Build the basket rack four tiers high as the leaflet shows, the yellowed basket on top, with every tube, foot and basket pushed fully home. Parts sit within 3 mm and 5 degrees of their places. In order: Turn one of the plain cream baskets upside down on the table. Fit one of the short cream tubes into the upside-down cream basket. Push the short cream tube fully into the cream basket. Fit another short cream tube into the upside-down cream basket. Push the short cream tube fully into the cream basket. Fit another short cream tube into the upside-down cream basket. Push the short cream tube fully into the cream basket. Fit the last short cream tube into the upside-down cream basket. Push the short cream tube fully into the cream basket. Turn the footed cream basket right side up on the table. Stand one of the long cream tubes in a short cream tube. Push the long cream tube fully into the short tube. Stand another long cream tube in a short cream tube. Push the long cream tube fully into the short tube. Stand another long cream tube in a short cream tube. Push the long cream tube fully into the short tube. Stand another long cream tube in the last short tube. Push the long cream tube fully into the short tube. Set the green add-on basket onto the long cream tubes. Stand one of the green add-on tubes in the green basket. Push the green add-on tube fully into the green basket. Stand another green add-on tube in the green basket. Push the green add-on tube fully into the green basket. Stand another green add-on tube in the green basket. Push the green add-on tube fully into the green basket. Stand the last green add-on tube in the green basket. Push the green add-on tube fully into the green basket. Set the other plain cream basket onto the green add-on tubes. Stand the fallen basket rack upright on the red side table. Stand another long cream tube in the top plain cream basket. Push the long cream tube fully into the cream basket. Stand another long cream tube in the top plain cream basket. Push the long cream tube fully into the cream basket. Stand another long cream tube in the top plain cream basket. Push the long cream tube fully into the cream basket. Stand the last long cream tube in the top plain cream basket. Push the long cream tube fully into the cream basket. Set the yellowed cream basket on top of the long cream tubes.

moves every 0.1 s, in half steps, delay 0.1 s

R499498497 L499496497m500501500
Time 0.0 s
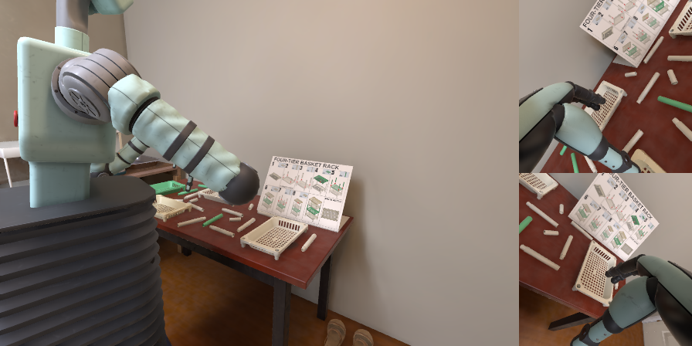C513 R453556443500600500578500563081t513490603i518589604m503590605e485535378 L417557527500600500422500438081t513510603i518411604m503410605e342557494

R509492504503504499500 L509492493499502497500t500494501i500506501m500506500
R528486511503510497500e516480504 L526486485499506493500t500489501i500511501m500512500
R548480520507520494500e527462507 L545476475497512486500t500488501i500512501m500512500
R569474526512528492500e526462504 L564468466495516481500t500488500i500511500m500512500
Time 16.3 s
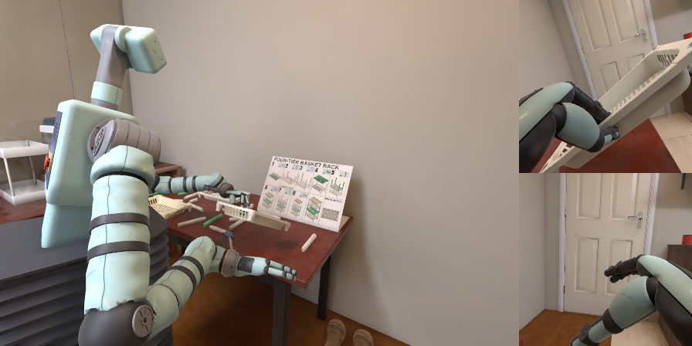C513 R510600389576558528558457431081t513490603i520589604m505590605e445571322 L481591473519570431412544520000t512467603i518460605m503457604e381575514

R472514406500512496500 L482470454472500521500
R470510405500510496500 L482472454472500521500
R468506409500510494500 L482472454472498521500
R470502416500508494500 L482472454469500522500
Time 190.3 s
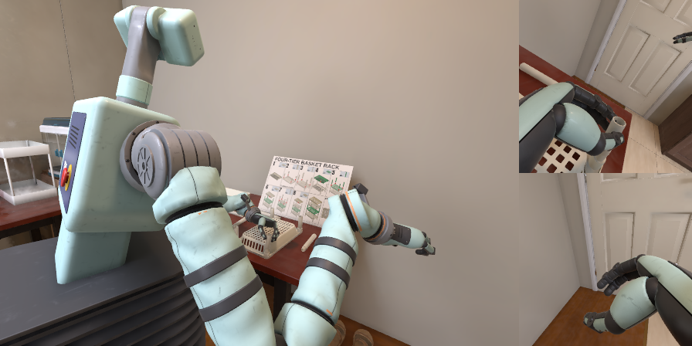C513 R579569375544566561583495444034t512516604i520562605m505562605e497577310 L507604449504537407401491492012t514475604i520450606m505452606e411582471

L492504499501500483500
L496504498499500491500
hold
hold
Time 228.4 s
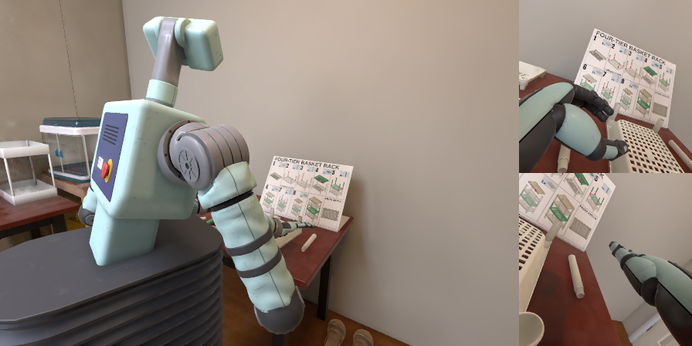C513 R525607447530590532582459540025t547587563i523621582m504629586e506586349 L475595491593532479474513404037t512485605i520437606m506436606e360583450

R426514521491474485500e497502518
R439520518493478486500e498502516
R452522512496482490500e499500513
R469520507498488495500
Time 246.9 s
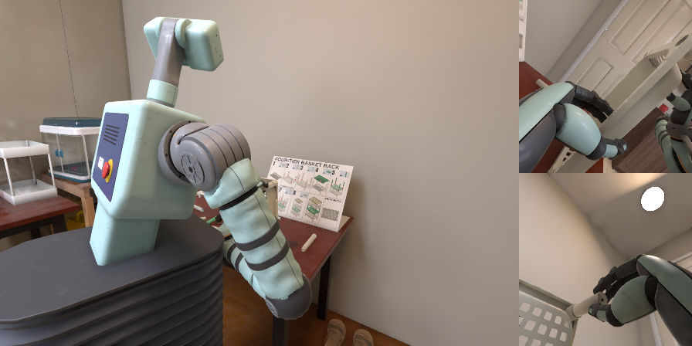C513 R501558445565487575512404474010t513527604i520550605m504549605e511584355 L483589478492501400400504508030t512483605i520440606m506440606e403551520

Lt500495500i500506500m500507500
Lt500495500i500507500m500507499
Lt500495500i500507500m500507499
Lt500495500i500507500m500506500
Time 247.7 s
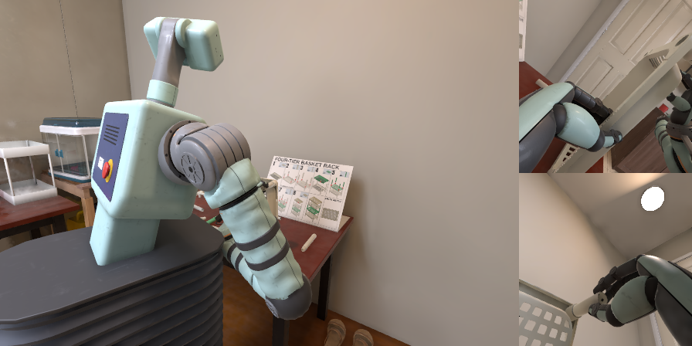C513 R501558445565487575512404474010t513527604i520550605m504549605e511584355 L483589478492501400400504508003t513471605i520456606m506455606e404551520

hold
Lt501489496i498506498m499506497
Lt503478490i496512495m498511493
Lt504471484i495516492m498515490
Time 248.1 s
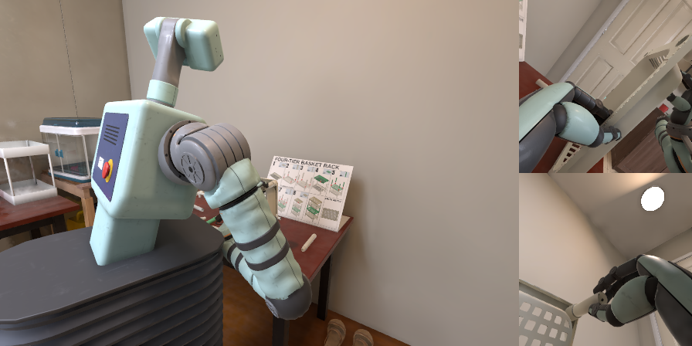C513 R501558445565487575512404474010t513527604i520550605m504549605e511584355 L483589478492501400400504508000t513468605i520457606m506457606e404551520

Lt504473485
Lt504472485i496516492
Lt504473486m498515491
Rt501516495i498491497m500493497
hold
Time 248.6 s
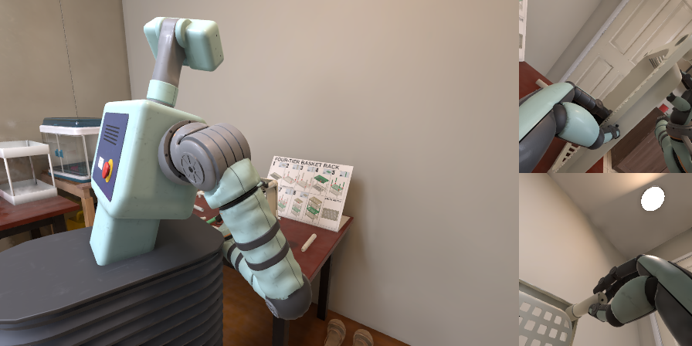C513 R501558445565487575512404474010t513527604i520550605m504549605e511584355 L483589478492501400400504508000t513467604i520458605m505458605e404551520

hold
Rt502517494
Rm500493496
Ri498490496m500492496
Rt502518493
hold
Rt502514495i498492497m500494497
Rt501505499i499497499m500498499
Rt500499500i500501500m500501500
Rt500499500i500501500m500501500
Rt500499500i500502500m500502500
Rt500498500i500502500m500502500
Rt500495500i500506500m500507500
Rt500489500i500511500m500512500
Ri500510500m500511500
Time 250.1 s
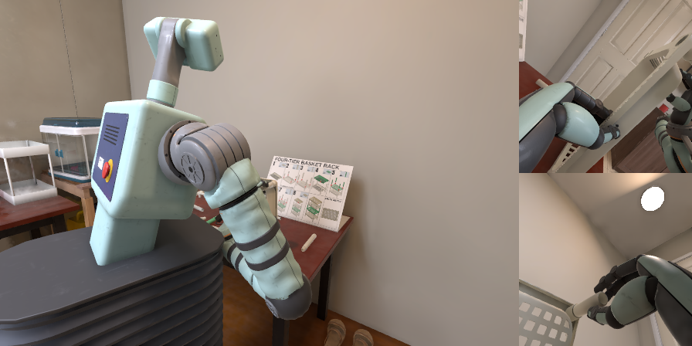C513 R501558445565487575512404474018t512523605i520554605m505553605e511584355 L483589478492501400400504508000t513467604i520458605m505458605e403551520

Ri500507500m501507500
hold
hold
Rm500501500
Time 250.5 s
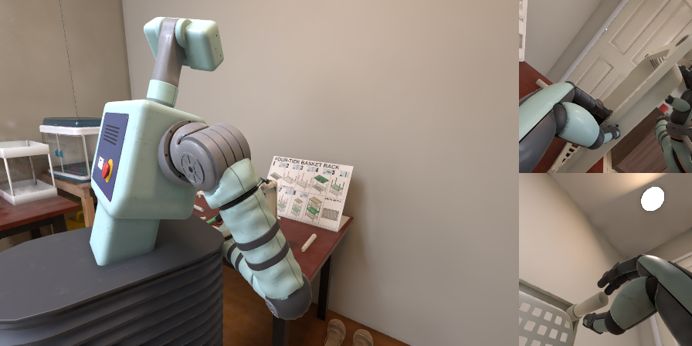C513 R501558445565487575512404474038t512514605i520564605m505564605e511584355 L483589478492501400400504508000t513467604i520458605m505458605e404551520

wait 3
Lt503473486
R495496487500502500500
R491492475500504500500
R502484468498508499500
R517474468498512499500
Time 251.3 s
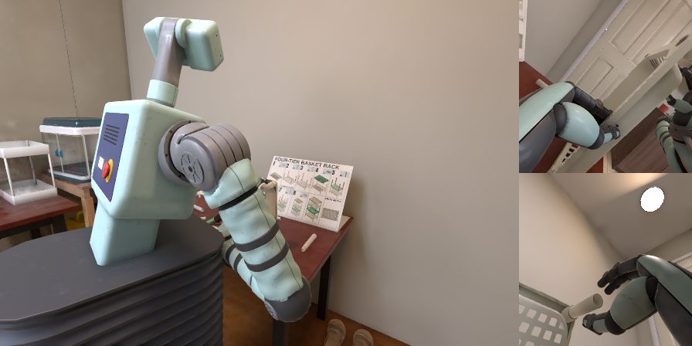C513 R500558442566488574511404474038t512514605i520564605m505565605e510584354 L483589478492501400400504508000t513467604i520458605m505458605e404551520

R541466478496518500500
R566462488496524500500
R579460492496528500500e523484501
R584462489493532501500e524484504
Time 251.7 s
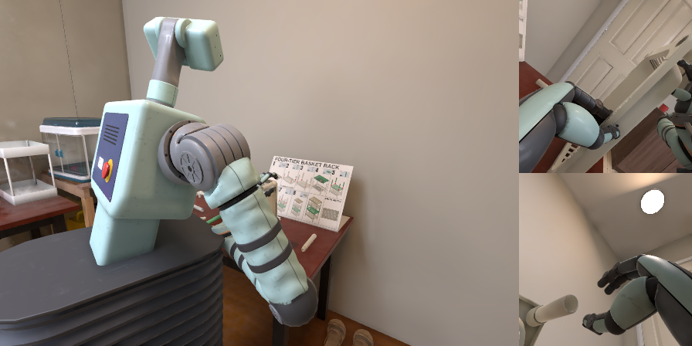C513 R510551438575490565508403476038t512514605i520564605m505565605e513582350 L483589478492501400400504508000t513467604i520458605m505458605e404551520

R584464485493534501500e521488502
R582470480491534501500e515490500
R578476474492536503500e510492496
R574484468491536505500e507494494
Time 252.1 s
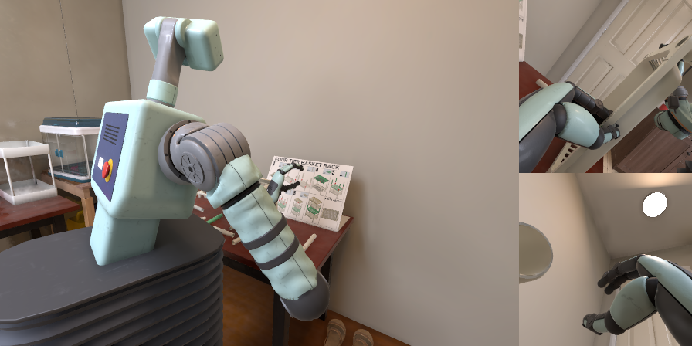C513 R529544434589494545503402480038t512514605i520564605m505565605e518579350 L483589478492501400400504508000t513467604i520458605m505458605e404551520

R568492461491536505500e502498490
R561500456492536503500e496502488
R553510450493536506500e490504483
R547518444493534506500e484506481
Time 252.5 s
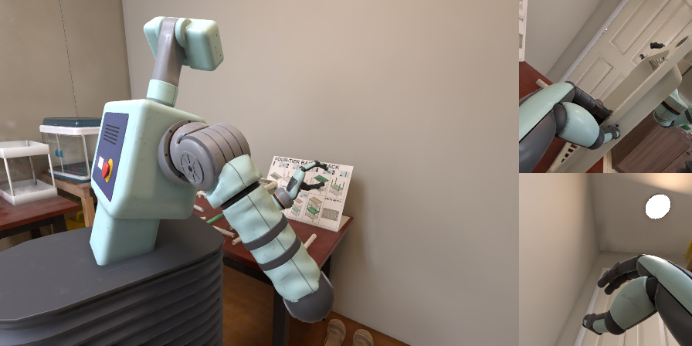C513 R545543426598498520501401486038t512514605i520564605m505565605e518578347 L483589478492501400400504508000t513467604i520458605m505458605e404551520

R538526440493534506500e478508474
R530530439493532506500e476510475 L499494497
R518524451496524505500 L498482499503500497500
R509516467497516503500 L500470500504500495500
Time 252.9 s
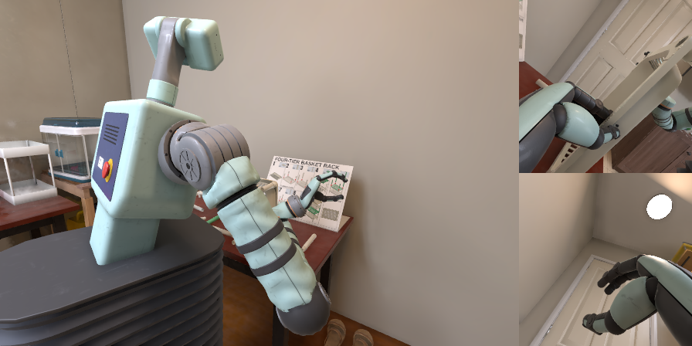C513 R554549412600503496503400491038t512514605i520564605m505565605e514579341 L483589478492501400400504508000t513467604i520458605m505458605e403551520

R502506484 L500476500
hold
hold
R501498498
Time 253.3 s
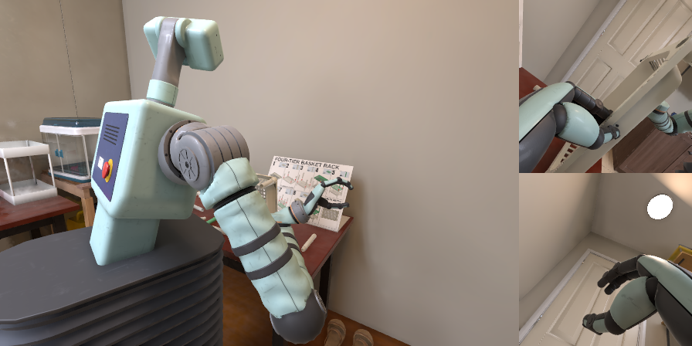C513 R555551408599504489503400492038t512514605i520564605m505565605e512580339 L484585478492503400400506508000t512467604i520458605m505458605e402549521

hold
L502482501507498494500
L504462506514496488500
L505460509518494482500
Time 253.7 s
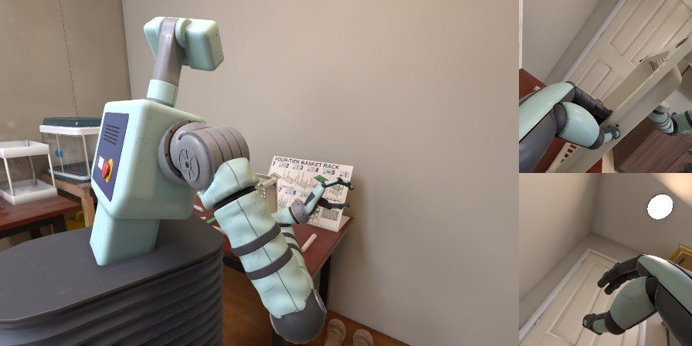C513 R556551408599504489503400492038t512514605i520564605m505565605e512580339 L484584479493505400401507507000t512467604i520458605m505458605e402548522

L508470512522492479500
L508480512524494478500
L508484512527494477500
L507488514527494477500
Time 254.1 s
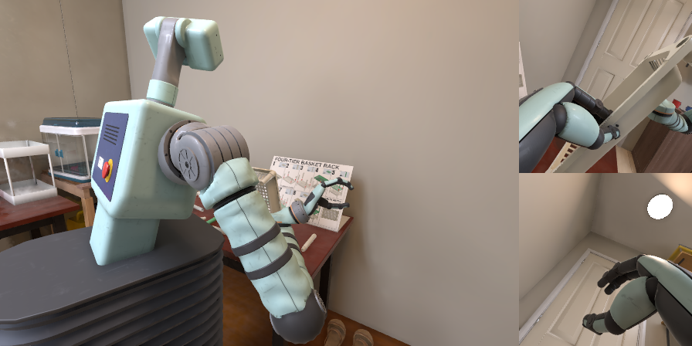C513 R555551408599504489503400492038t512514605i520564605m505565605e512580339 L486578481500522403402521505000t512467604i520458605m505458605e399543524

L507492514527494477500
L508494512527494477500
L508496512529496477500
L508500512528496479500
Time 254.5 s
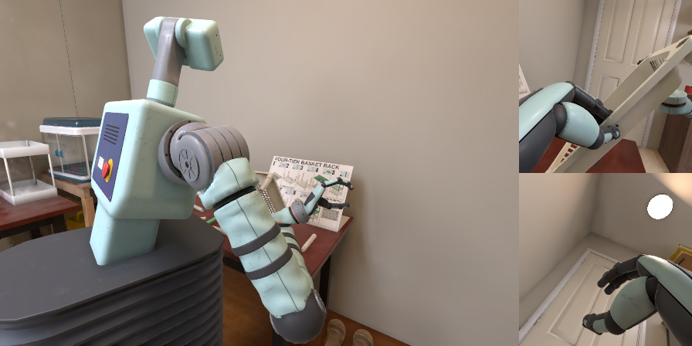C513 R555551408599504489503400492038t512514605i520564605m505565605e512580339 L488578485510542410407537507000t512467604i520458605m505458605e396541524

L509504510528496479500
L509506510528496479500
L506508511530496480500t503474487i494517492
L506512511532496481500
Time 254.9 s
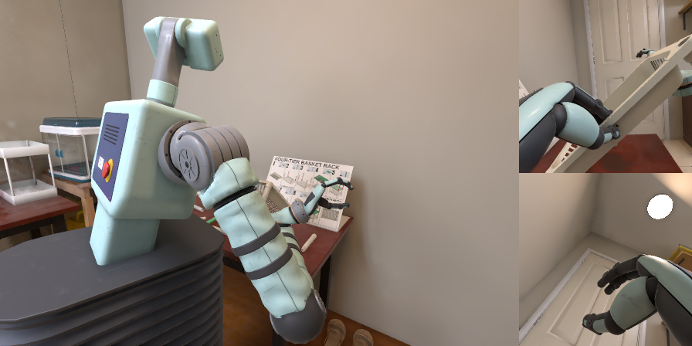C513 R556551408599504489503400492038t512514605i520564605m505565605e512580339 L491580488521558421414549514000t512467604i520458605m505458605e395541524

L509514510532498481500
L509518510532498481500
L509520510531498483500
L507522509531500483500
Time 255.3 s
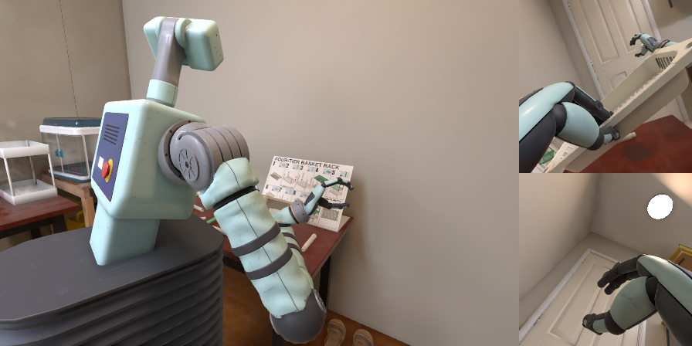C513 R556551408599504489503400492038t512514605i520564605m505565605e512580339 L493584492532572438421556525000t512468604i520460605m505459605e394542524

L506526511531500483500
L506532511530498484500
L507538509529500486500
L506542507524500490500
